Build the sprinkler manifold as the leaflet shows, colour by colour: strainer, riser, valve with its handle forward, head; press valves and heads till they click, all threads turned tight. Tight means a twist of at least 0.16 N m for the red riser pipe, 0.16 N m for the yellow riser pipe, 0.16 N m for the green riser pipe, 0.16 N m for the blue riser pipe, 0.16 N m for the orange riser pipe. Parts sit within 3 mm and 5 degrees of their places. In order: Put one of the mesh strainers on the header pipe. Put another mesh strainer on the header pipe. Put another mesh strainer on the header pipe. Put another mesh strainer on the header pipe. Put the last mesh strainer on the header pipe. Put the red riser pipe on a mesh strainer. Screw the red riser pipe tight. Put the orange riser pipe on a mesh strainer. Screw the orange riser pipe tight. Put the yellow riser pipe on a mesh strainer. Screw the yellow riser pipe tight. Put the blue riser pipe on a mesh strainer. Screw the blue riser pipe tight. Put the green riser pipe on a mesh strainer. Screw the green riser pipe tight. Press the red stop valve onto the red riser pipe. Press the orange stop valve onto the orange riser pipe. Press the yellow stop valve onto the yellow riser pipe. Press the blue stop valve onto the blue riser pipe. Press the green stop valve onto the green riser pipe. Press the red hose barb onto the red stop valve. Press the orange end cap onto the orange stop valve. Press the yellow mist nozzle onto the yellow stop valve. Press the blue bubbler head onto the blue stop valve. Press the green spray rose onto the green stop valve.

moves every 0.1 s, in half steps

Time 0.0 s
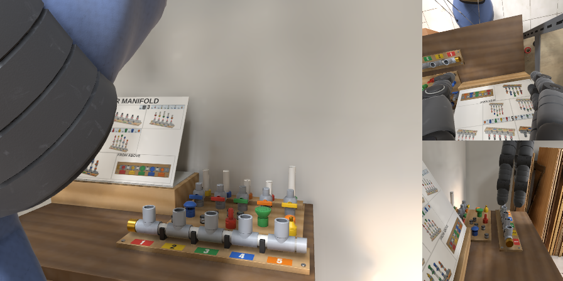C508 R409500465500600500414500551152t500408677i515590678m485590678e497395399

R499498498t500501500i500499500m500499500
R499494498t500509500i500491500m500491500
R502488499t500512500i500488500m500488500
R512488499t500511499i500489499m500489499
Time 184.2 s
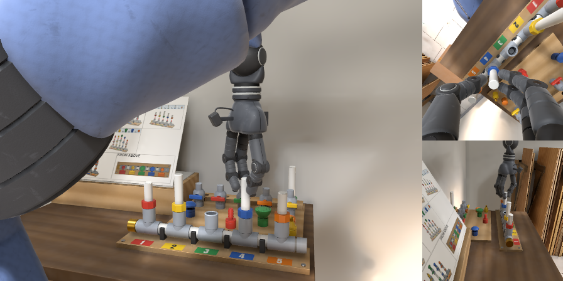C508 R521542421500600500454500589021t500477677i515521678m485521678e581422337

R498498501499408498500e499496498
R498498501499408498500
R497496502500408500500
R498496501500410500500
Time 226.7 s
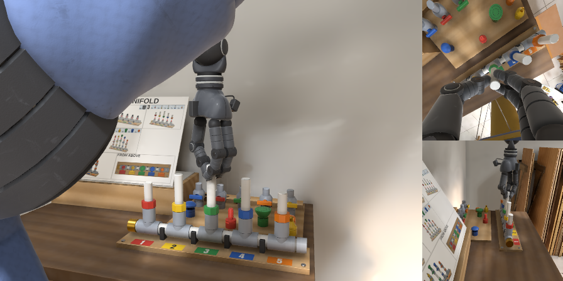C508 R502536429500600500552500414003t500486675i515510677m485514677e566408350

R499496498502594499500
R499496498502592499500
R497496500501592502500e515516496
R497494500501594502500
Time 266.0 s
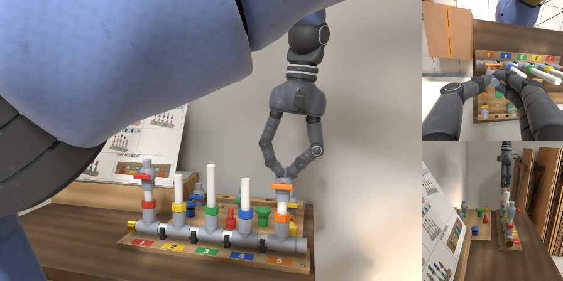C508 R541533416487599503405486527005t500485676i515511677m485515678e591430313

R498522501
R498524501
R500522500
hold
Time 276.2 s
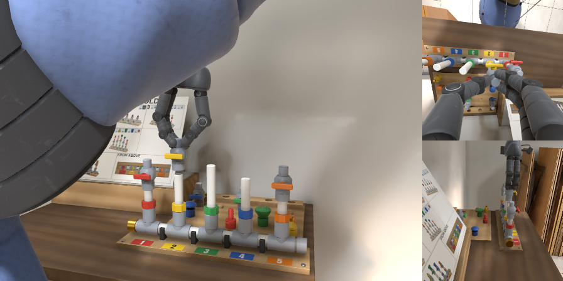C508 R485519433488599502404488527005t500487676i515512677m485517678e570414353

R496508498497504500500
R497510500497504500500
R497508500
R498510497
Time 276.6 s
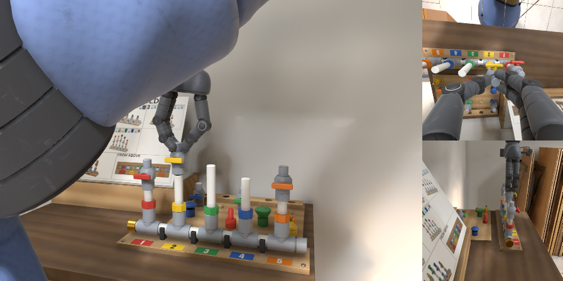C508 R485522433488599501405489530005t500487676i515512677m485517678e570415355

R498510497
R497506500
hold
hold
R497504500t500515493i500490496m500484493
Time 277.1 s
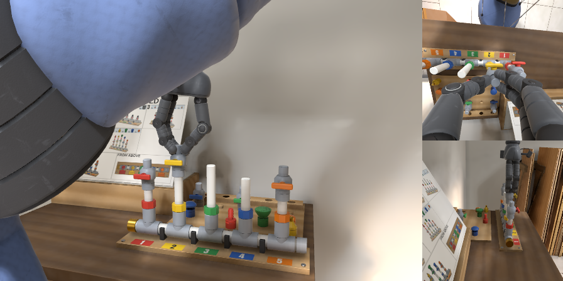C508 R485523433488599501405489530005t500487676i515512677m485517678e570416355

Rt500516493i500489496m500483493
R497508500
R499514498
R499518498
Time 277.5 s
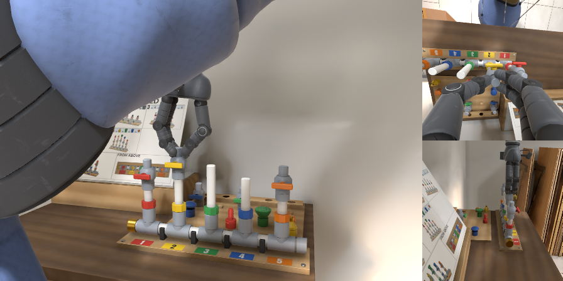C508 R485525433488599501405489530005t500487676i515512677m485517678e571417356

R497514500m500482493
R497518500
R499522498t500518492i500488495m500485494
R499526498
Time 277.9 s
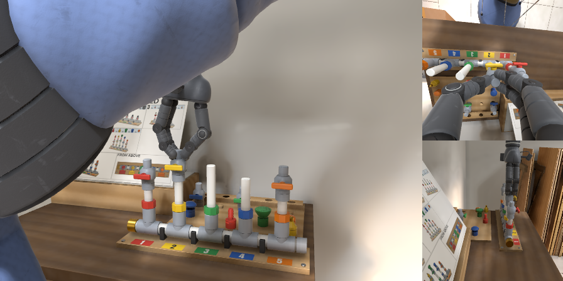C508 R485526433488599501405488530005t500487676i515512677m485517678e571418356

R497524500
Re500506507
hold
R499522498
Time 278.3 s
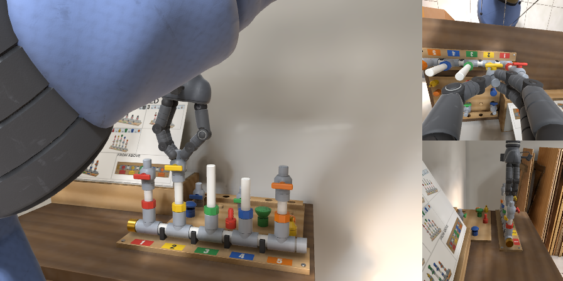C508 R485526432488599501405488529005t500487675i515512676m485518677e571418356

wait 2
R498514501
R498506501
R497496500
R497490500
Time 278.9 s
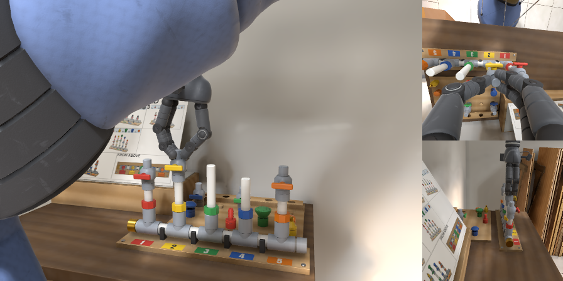C508 R485526432488599501405488530005t500488676i515512677m485518678e571418356

R497488500
hold
hold
hold
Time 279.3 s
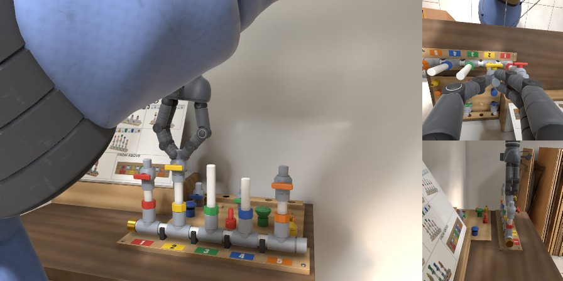C508 R485526432489599500405489530005t500487676i515512677m485518678e571417356

hold
Rt500509496i500494497m500492497
Rt500500499i500501500m500499500
Rt500499500i500502500m500501500
Rt500498500i500503500m500503500
Rt500497500i500503500m500504500
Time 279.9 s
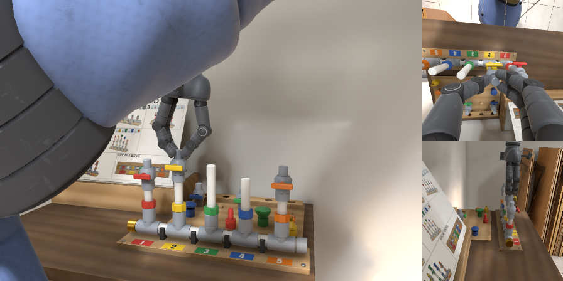C508 R485525432489599501405489530010t500485676i515514677m485520679e571416356

Rt500490500i500508500m500508499
Rt500484500i500517500m500513499
Rt500487500i500517500m500508499
Ri500509500m500503500
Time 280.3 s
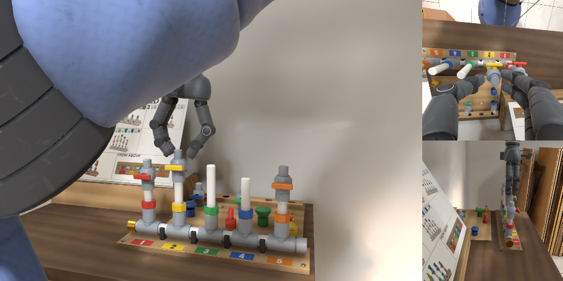C508 R485525433488599501405489530036t500471677i515528678m485531678e571417356

Ri500502500
R497490500
R497474500
R498464514499494498500
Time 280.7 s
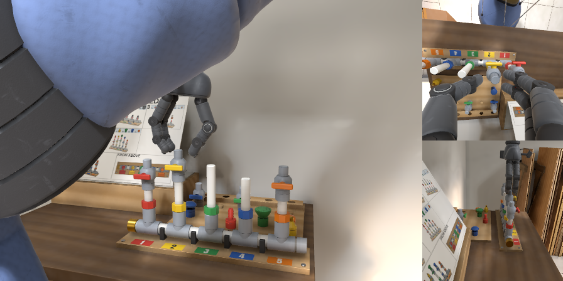C508 R485522433488599501405489530039t500469676i515531677m485531678e570416355

R500466540499484498500e475478517
R502486569500472497500e466482538
R506514584500464497500e462496559
R508534590500458497500
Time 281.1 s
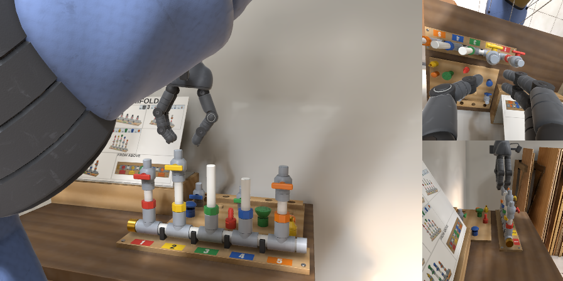C508 R487520446490599498401490511039t500469676i515531677m485530678e563412363

R508540590502452496500
R507542588504450495500
R507542588504448495500e448506570
R507544588505448496500e446508568
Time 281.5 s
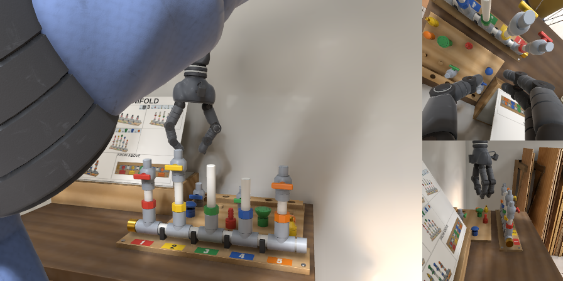C508 R490529466493600495404492473039t500469676i515531677m485530678e552413380

R507544588505450496500e450514566
R508546587505452496500e448518564
R509550584505456496500
R506554571505462496500
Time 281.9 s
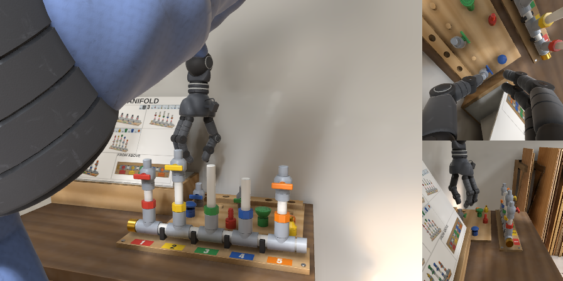C508 R492540485496600494420494440039t500469676i515531677m485530678e540417395

R503556550506470498500
R502548529506482498500
R500534510503492498500
R497520500
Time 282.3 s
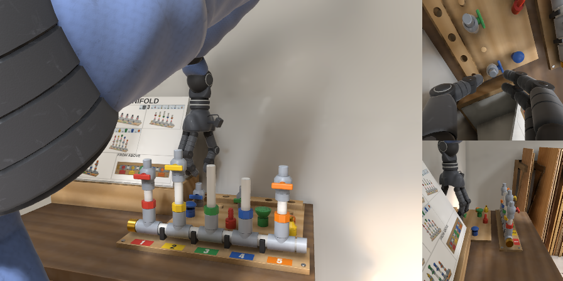C508 R493551493498600496430496428039t500469676i515531677m485530678e537422402

R496512498
R497506500
hold
hold
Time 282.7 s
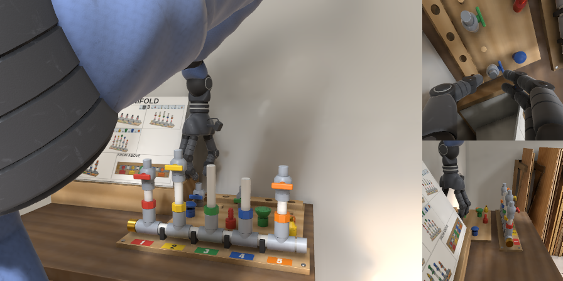C508 R493553493499600496430497428039t500469676i515531677m485530678e537424402

hold
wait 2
R497514500t500505500i500496500m500495500
R497530500e504520512
R500536500t500505500m500495500e504522512
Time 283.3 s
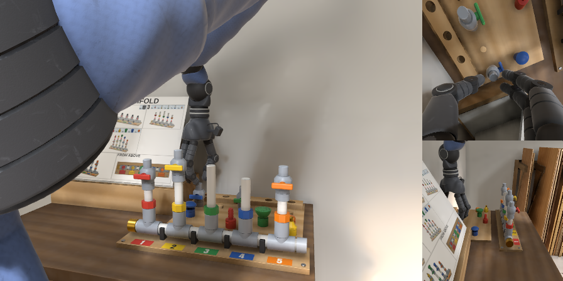C508 R493557493499600496430496428031t500473676i515528677m485526678e537425403

R498530501t500505500i500496500m500495500e504522512
R496524498t500505500i500496501m500495500e504522509
R498516497t500505500m500495500e505516506
R499506498t500505500i500496500m500495500e504510505
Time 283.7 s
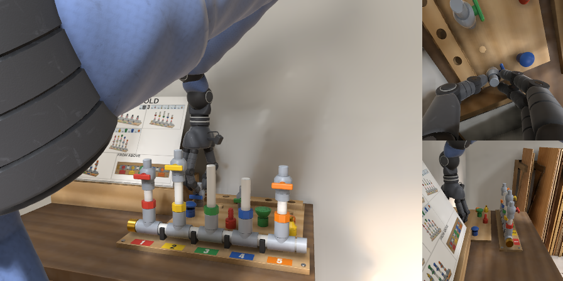C508 R493562493499600496430496428021t500479676i515524678m485521678e538429405

R497500500501500502500t500505500i500495500m500495500e501506504
R497498500t500505500i500495500m500495500e500506503
Rt500505500i500495500m500499500
Rt500499500i500495500m500500499
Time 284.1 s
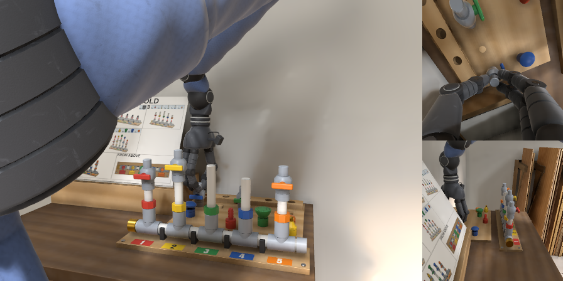C508 R493562493498600497430496428013t500483677i515519679m485518678e538429405

Rt500503499i500498499m500497499
Rt500506498i500496498m500495499
hold
hold
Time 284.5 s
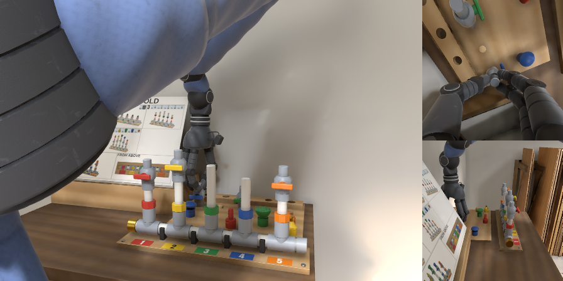C508 R493562493498600497430496428012t500483677i515518678m485518678e538429405

hold
Rt500504498
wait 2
R497492500
R497482500
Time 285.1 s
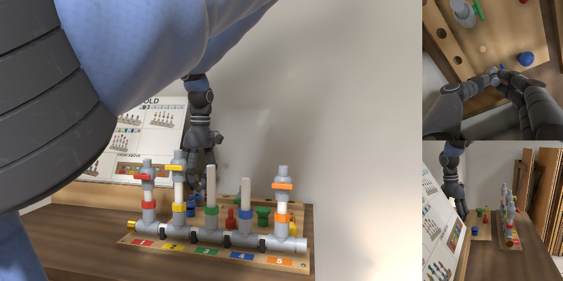C508 R493562493498600497430496428010t500484676i515518678m485517678e538429404

R499468498t500504499i500497499
R501454492t500505498i500496499m500495498
R508440471497498500500t500505498i500495499
R518432451t500506498m500495498
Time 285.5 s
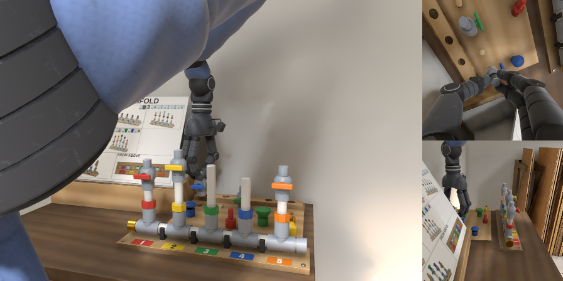C508 R495551489498600496431496428009t500485676i515517678m485516678e539423400

R525434433498498501500t500507498i500494498m500494498e534456439
R531440421t500508497e541460431
R533444417497500502500t500508497i500493498m500493498e544466429
R533448417494498502500t500509496i500492497m500492497e541470429
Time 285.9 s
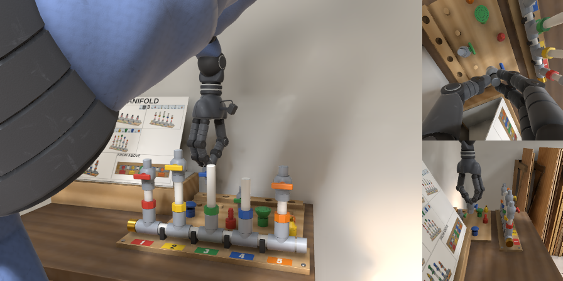C508 R502538472496600496432494427008t500486676i515517678m485516678e549413383

R533450417494498502500e539472425
R533450417t500511496i500491497m500491497e538472421
R534448416496498501500i500490496m500490496e537474419
R533448415494496502500t500512495i500489496e534476419
